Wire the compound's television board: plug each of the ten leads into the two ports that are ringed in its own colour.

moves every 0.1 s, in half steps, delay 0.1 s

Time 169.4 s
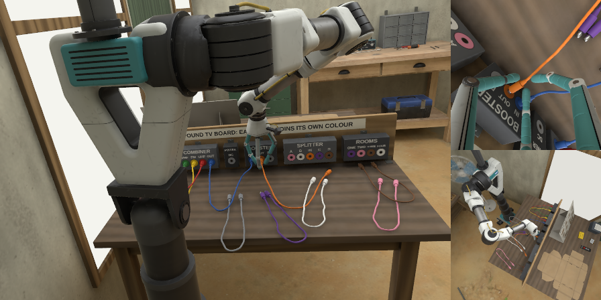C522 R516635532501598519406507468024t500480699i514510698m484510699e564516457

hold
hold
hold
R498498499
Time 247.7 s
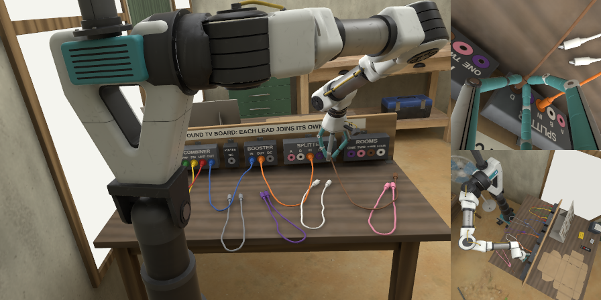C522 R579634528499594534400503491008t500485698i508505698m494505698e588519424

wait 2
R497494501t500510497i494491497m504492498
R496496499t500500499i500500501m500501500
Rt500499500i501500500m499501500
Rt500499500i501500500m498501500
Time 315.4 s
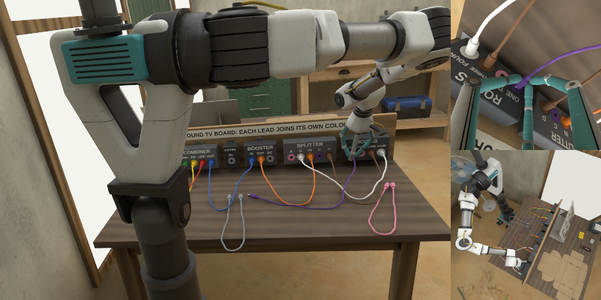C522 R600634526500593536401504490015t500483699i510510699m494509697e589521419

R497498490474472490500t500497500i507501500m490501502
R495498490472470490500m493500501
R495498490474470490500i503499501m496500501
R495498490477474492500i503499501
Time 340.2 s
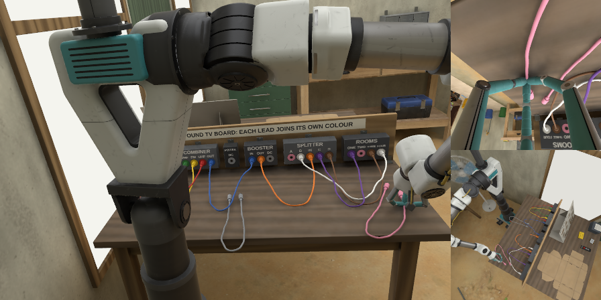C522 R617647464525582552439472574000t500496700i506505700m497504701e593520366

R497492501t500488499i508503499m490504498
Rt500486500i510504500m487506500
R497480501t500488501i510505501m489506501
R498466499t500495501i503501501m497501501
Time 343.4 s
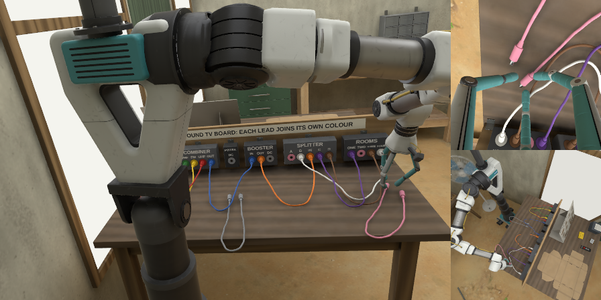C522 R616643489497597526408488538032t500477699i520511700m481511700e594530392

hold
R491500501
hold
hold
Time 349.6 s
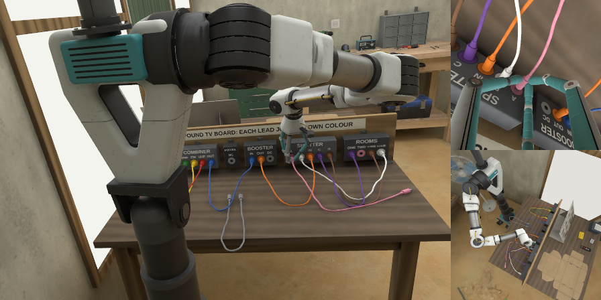C522 R545634532499595531400500497007t500487699i507506698m498507697e580542428

R496494505
hold
Rt500515495i484490493m511488494
R497496501t500505498i495496498m504496498
R498498499t500499500i501500500m499500500
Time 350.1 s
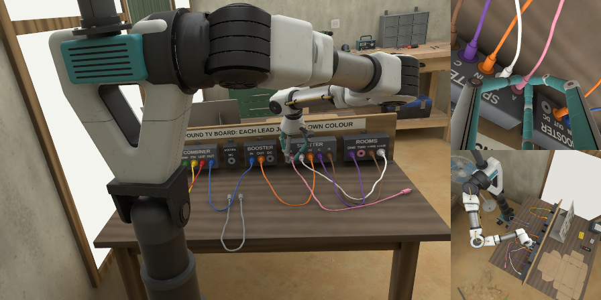C522 R545634532499595531400500497008t500486699i508507699m498507697e581542428

R499498497t500499500i501500500m499501500
Rt500498500i501501500m498501500
R497498497498496499500t500498500i501501500m497501500
R498498495495490496500t500494500i506503500m492503501
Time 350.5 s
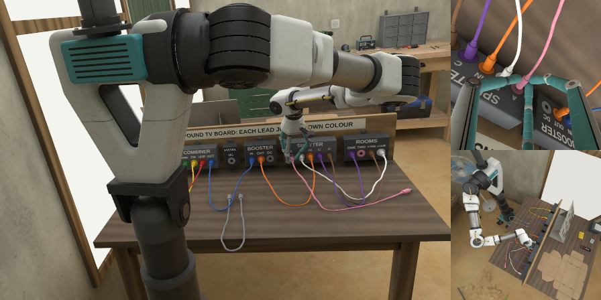C522 R545634532499595532400500496012t500484699i510508699m497508697e581542428

R496498492489480494500i507503500m489503501
R497500490485472490500t500497500i506502500m490502501
R496500488483468489500t500501500m493500501
R497502486481466489500
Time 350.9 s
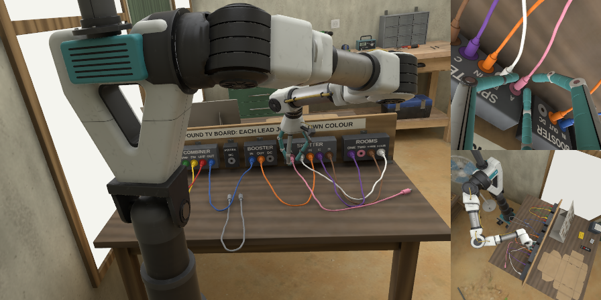C522 R545634531499597525401504484027t500479699i517511699m485511698e580541431

R498500489482468491500
R497500490484472492500m499500501
R498498493488478493500
R498498493489484494500
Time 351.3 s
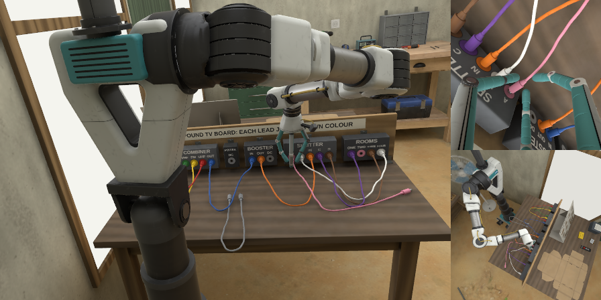C522 R545635529500598518405506470027t500480699i517511699m483510699e578539434

Rt500499501i501499501
Ri502499501
hold
hold
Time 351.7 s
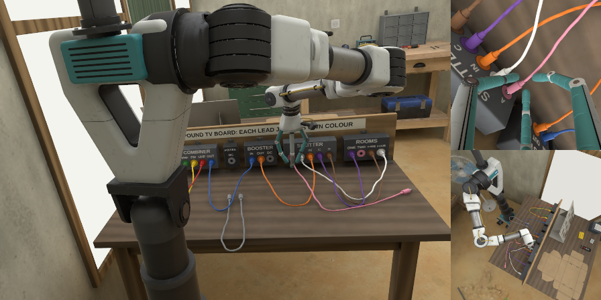C522 R545635528501599514407506464028t500479700i517510700m482510700e577539436

hold
Ri502499500
R499498497
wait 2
R501500498t500506500i496497500m505497500
R501500498
R503500499t500506500m505497500
Rt500506500i495497500m505497500
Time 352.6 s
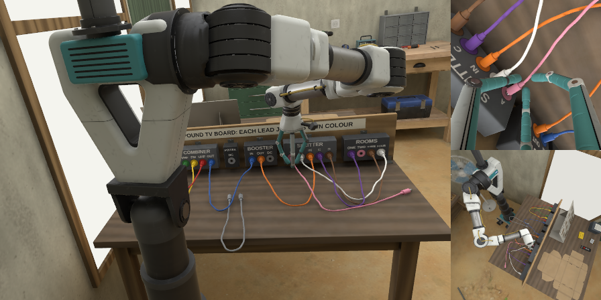C522 R545635528501599514407506464019t500485700i515509700m487508700e577539436

Rt500506500i495497500m505497500
Rt500506500i494496500m505497500
Rt500501500i493495499m505497500
Ri492495498m501499499
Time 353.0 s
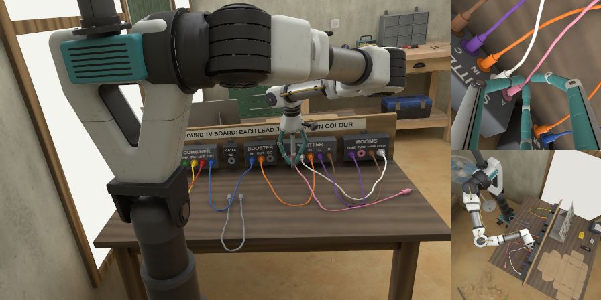C522 R546636528501599514407506464011t500490700i514509701m491506700e577539436

Rt500504499i495496498m503498499
R496498500t500511497i489493495m509494496
R495496502t500516494i482489492m516490493
R492494504t500518492i479487490m520487490
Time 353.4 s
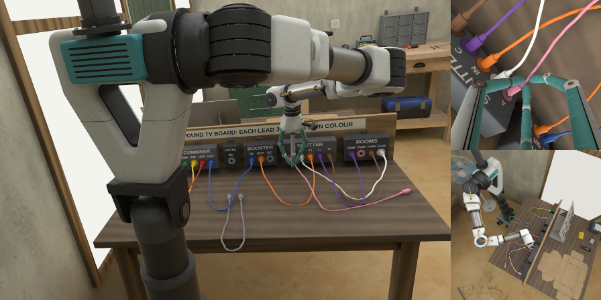C522 R546636528502599514407506464006t500491700i509507700m494505700e577539436

R493492508
R494490515m518487491
R496488522t500517494
R497488526503498499500
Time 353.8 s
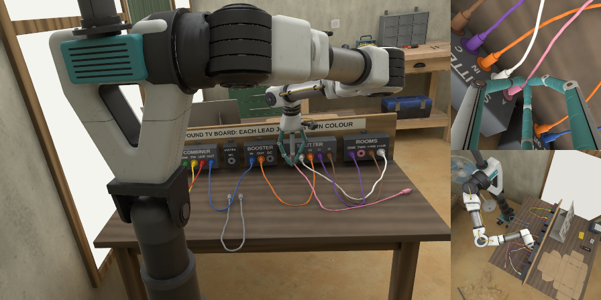C522 R546635529502599513407506465003t500492699i505506698m496507699e577539437

R497488531t500516494
R496486535e490490520
R493486536
R491486535
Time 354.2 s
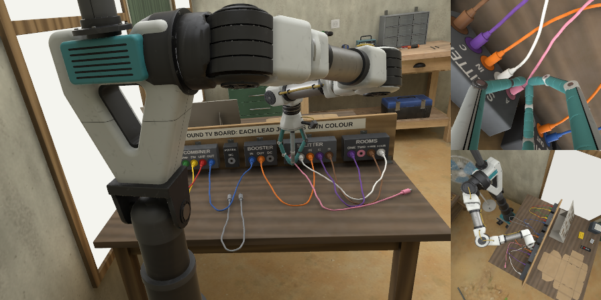C522 R546635531502599513407506464004t500493699i507507698m498509699e576539438

R491488531
R491486531
R490486533
R491488529
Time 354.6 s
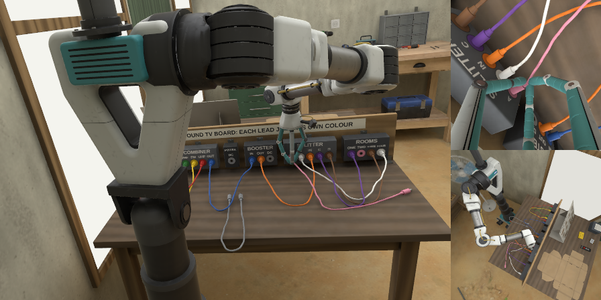C522 R546635531502599512407506465005t500494698i507508699m498510699e575538440

R492492510
R492498493
R493498489
hold
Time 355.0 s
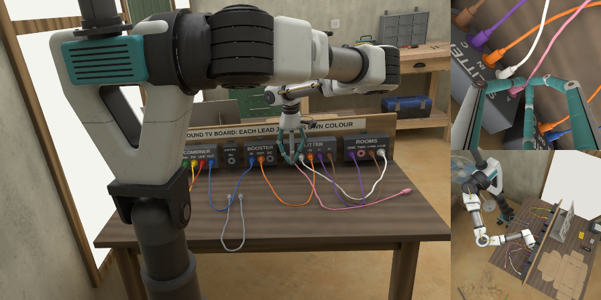C522 R546635531502599514407507464004t500493699i507507699m498508699e576538439

hold
hold
R494498498
hold
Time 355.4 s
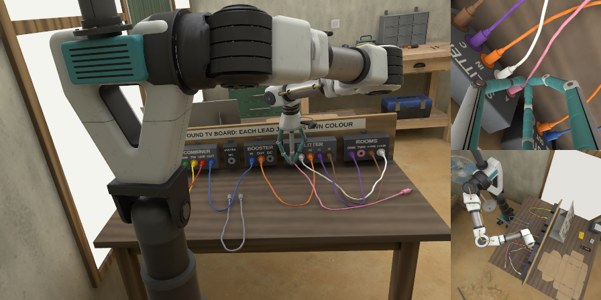C522 R545635530502599514407507464003t500492699i507506698m497507699e576538438

hold
Rt500509496i490492495m509489494
R495498496t500497499i501498499m496497499
Rt500490501i509503501m487502501
R498496495t500490501i511504502m486504501
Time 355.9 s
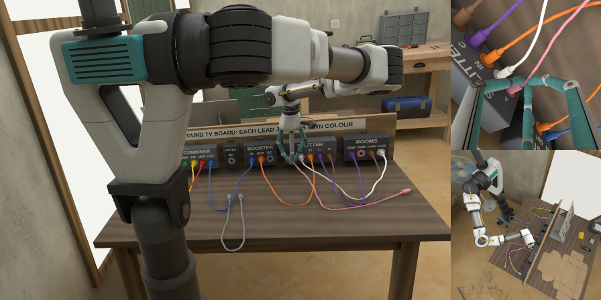C522 R545635530502599514407507464004t500490699i506506698m496506698e577538437

Rt500491501i512503502
R501496492t500496500i511502501m496502500
R500484487500502500500t500500499m500501500
R506472479500504500500t500498500i509502501m498501500
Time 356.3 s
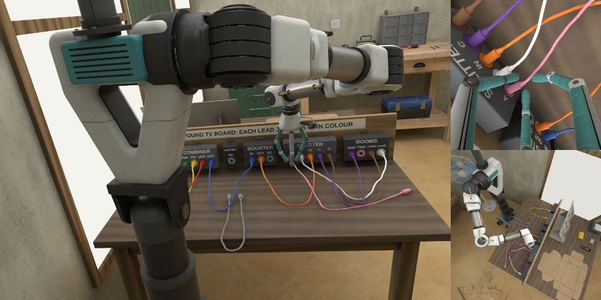C522 R545635530502599515407507464028t500479700i518511699m482510699e577538437

R521460465501514503500t500498500
R540456451503526503500i501500500
R565464439505538504500i496499499
R586476434507546505500i495499499
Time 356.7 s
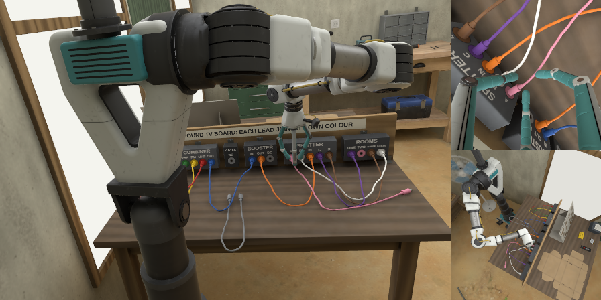C522 R549629524502599515404506472035t500478700i524512700m481511699e583535429

R600488431506550507500
R609494431506552507500
R610494432506552507500e535480406
R610498432506552507500e531476411
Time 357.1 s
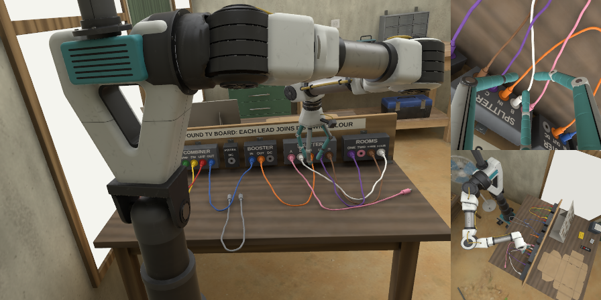C522 R562628516503598518400504494032t500478700i520511699m480511699e588534418

R610496432506552507500
R610498432506552507500
R610496432507552505500
R610496432507554505500
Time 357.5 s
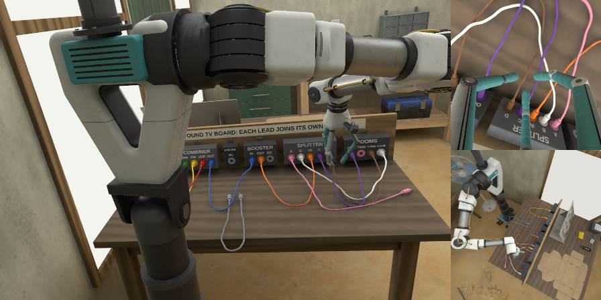C522 R580628506504598520403500522032t500478700i520511699m480511699e592530404

R610496432507554505500
R611496430506552507500
R611498430506552507500
R610498432506552507500
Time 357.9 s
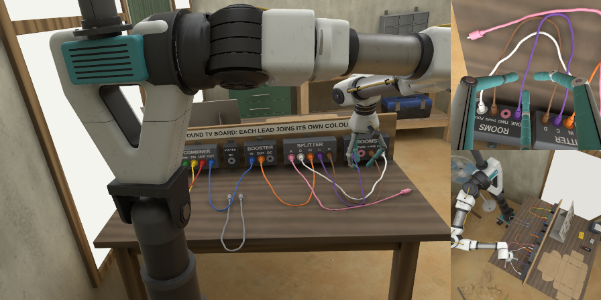C522 R598628495507597522413496549032t500478700i520511699m480511699e594527392

R609500436507552505500
R604508438507552505500
R593520451505548504500
R578534463505542504500
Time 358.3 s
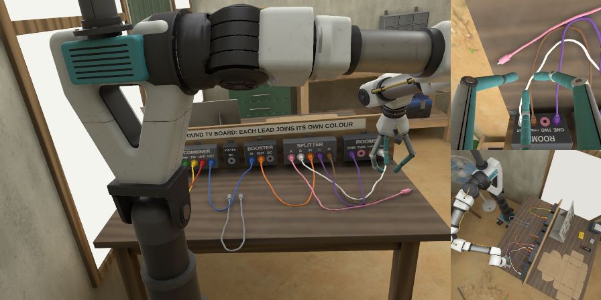C522 R615628486510597523430491571032t500478700i520511699m480511699e595524384

R555536478503532503500
R537532486504524501500
R520520492502514501500
R508508495
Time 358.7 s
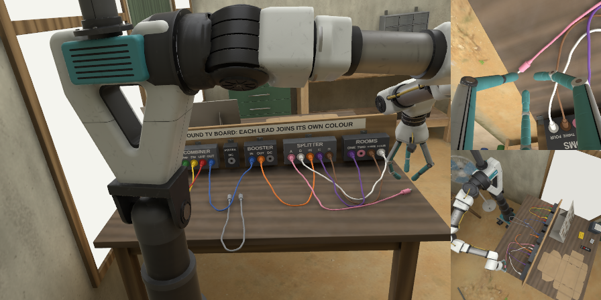C522 R626634481512597522445488583032t500478700i520511699m480511699e595525383

hold
hold
hold
R492512499500502500500
R485530501e499508519
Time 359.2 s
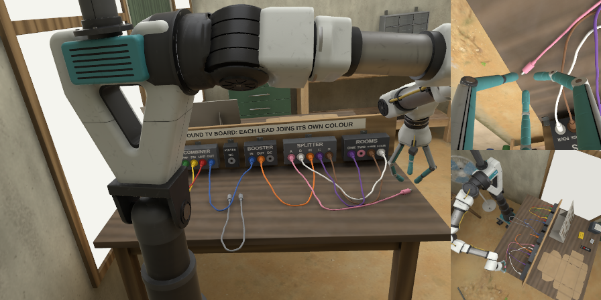C522 R628635480513597522448487584032t500478700i520511699m480511699e595526383

R478550501500504500500
R478558502
R480554501
R487544500t500503500i498499500m502499500
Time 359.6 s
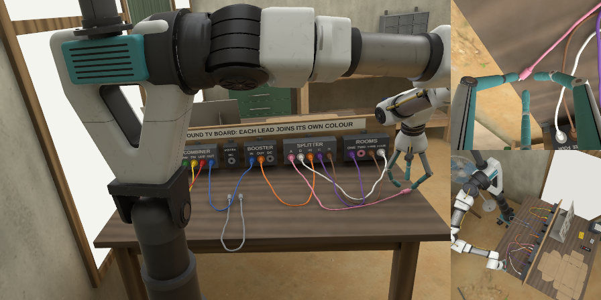C522 R626641481513597522449487585032t500478700i520511699m480511699e594527386

R492528497t500505500i496498500m504498500
R494516498t500505500i496498500m504498500
R496506499t500505500i496498500m504498500
R498504499t500505500i496498500m504498500
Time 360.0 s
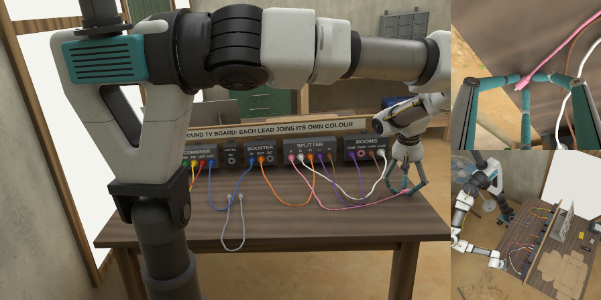C522 R625647481513597522450487585024t500482699i517510699m484509699e594530387

Rt500505500i497497500m504498500
Rt500499500i497497500m504497500
Rt500503499i496497499m505497498
Rt500511496i488492495m513492494
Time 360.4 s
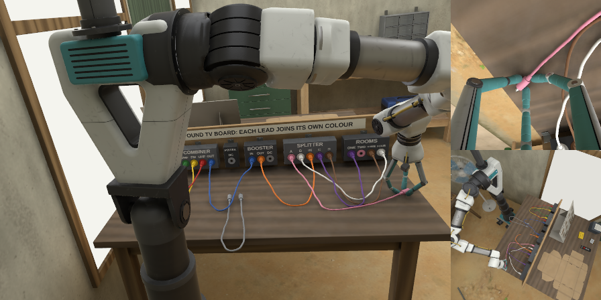C522 R625647481514597522450488585018t500485699i514509699m487508700e594530388

Rt500519493i481488491m520488490
R496502499t500520493i481487491m519486491
Rm513486493
R496494499t500518494i483486492m510485494
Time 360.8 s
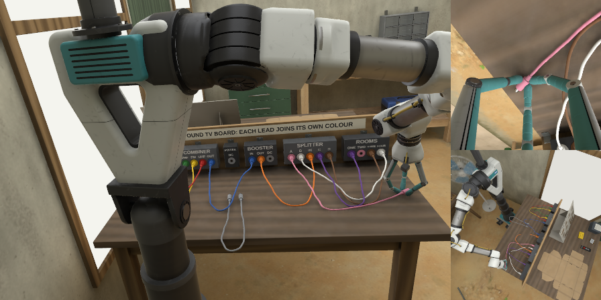C522 R625648481514597522450488585009t500487698i509508698m495507696e594530388

R496476499500498500500i484486492m510484494
R492456499500492500500
R485432499501478498500t500513496i492489496m503488498
R478418501500466496500i494489496m502488498
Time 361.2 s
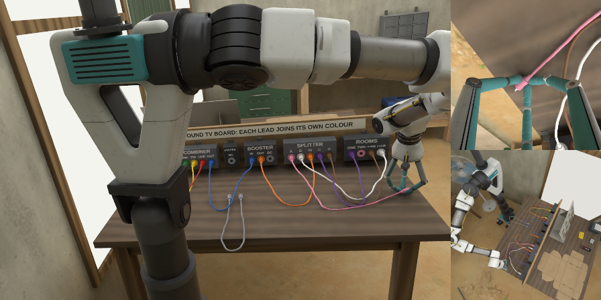C522 R624644481513597522448488584009t500486698i508507697m494506697e594528386

R474414501500456496500t500515495
R472418511498452493500t500516494i495489496
R473432526498450493500
R473450543498450493500
